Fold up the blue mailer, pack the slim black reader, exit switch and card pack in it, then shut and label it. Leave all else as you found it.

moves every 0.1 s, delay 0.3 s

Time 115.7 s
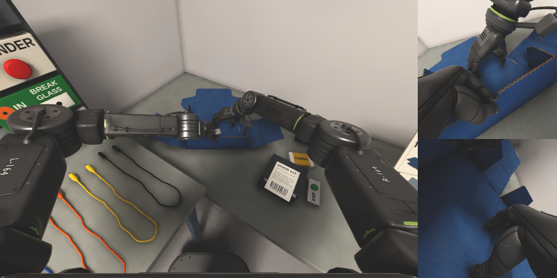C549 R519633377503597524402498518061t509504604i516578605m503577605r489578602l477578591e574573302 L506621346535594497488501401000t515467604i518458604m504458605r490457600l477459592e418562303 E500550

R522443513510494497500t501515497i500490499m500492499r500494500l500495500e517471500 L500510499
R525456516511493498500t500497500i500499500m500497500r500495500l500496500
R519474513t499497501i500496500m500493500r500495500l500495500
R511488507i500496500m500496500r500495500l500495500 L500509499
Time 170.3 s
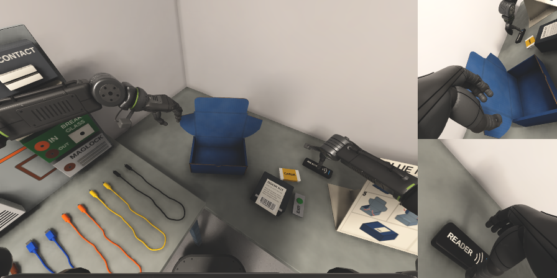C550 R625651339513598488566500575069t513498604i518580605m503580605r490581602l477581589e618581256 L469593342513597520407518469029t512482604i518440605m503440605r489439602l477437592e387552278 E500550

R500538494500495500500t500505500r500495500l500496502
R500530496t500505500i500495500m500495500r500495500l500496502
R500517497t500504500i500498500m500499500
Rt500510500i500495500m500497500
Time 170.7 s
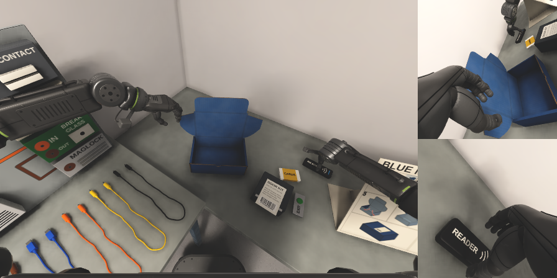C550 R625658338513598489563500577061t513502604i518576605m503576605r490576602l478577591e617584256 L469593342513597520407518469029t512482604i518440605m503440605r489439602l477437592e387552278 E500550

Rt500503500i500499500m500499500
Rt500499500
Rl499502499
hold
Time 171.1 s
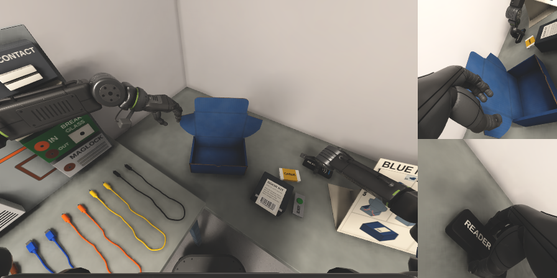C550 R625663337514598489563500578050t513510605i518572605m503573605r490574602l478574592e616586256 L469593342513597520407518469029t512482604i518440605m503440605r489439602l477437592e387552278 E500550

Rt500505500i500495500m500495500r500495500l499497500
R499500500t500505500l499498500
Ri500495500m500495500r500495500l499499499
Rt500504500i500495500m500495500r500495500l499501499
Rt500504500i500495500m500495500r500495500l499502498
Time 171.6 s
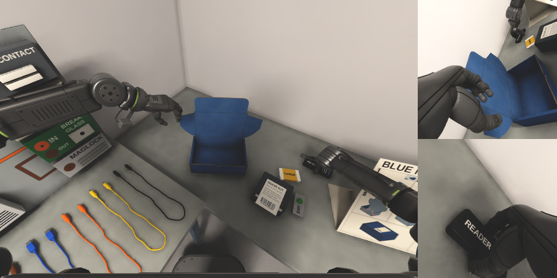C550 R625663337514598489563500578050t513508605i518570605m503571605r490571602l478571593e616586256 L469593342513597520407518469029t512482604i518440605m503440605r489439602l477437592e387552278 E500550

Rt500504500i500495500m500495500r500495500l499504498
Rt500503500i500499500m500499500r500495500l500507498
Rt500511498i500496499m500499499r500499500l500503499
Rt501518497i500493499m500497499r500499500l500499500
